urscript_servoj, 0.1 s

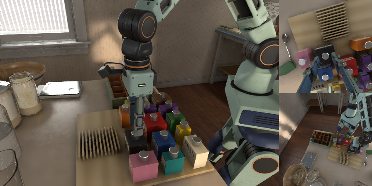R joints -11 34 40 99 -25 56 30, 409 326 122, 0 0 -100, 50 -86 0, 41. Torso joints 425. Base. Camera 291 762 480, 21 -85 -49, -97 -25 2
servoj([-0.1947, 0.5909, 0.6946, 1.7289, -0.4447, 0.9832, 0.5292])
rq_move(180)
set_torso([0.425])
set_base([0.000, 0.000, 0.0000])

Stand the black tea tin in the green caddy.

servoj([-0.1970, 0.6010, 0.6884, 1.7320, -0.4506, 0.9699, 0.5305])
